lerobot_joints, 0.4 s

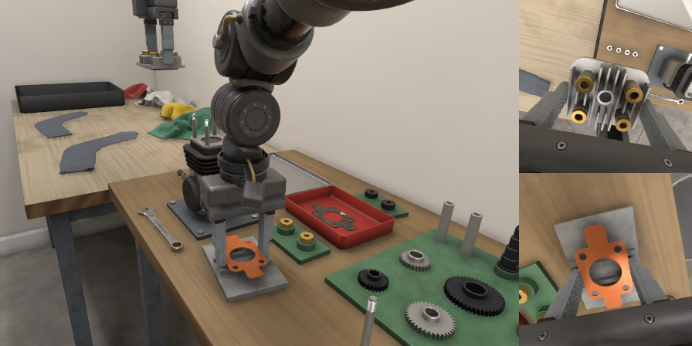R joints 89 25 -116 111 -66 -10 91, 448 -184 30, 0 0 -100, -99 11 0, 57. L joints 131 27 -125 122 -60 24 3, 453 214 276, 0 1 -100, 6 -100 -1, 86. Torso joints 767. Base. Camera 235 -590 339, 47 80 -37, 87 -49 3
{"right_j1.pos": 89.2, "right_j2.pos": 25.0, "right_j3.pos": -115.6, "right_j4.pos": 111.2, "right_j5.pos": -65.9, "right_j6.pos": -10.0, "right_j7.pos": 90.7, "right_grip.pos": 51, "left_j1.pos": 131.4, "left_j2.pos": 27.4, "left_j3.pos": -124.7, "left_j4.pos": 121.7, "left_j5.pos": -60.2, "left_j6.pos": 23.9, "left_j7.pos": 2.8, "left_grip.pos": 78, "t1.pos": 766.7, "forward.pos": 0.0, "left.pos": 0.0, "turn_left.pos": 0.0}

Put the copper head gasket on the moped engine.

{"right_j1.pos": 98.3, "right_j2.pos": 26.1, "right_j3.pos": -112.8, "right_j4.pos": 117.6, "right_j5.pos": -69.7, "right_j6.pos": -2.3, "right_j7.pos": 96.1, "right_grip.pos": 43, "left_j1.pos": 131.7, "left_j2.pos": 27.4, "left_j3.pos": -124.6, "left_j4.pos": 121.7, "left_j5.pos": -60.3, "left_j6.pos": 24.2, "left_j7.pos": 2.8, "left_grip.pos": 69, "t1.pos": 765.9, "forward.pos": -0.1, "left.pos": 0.0, "turn_left.pos": 0.0}
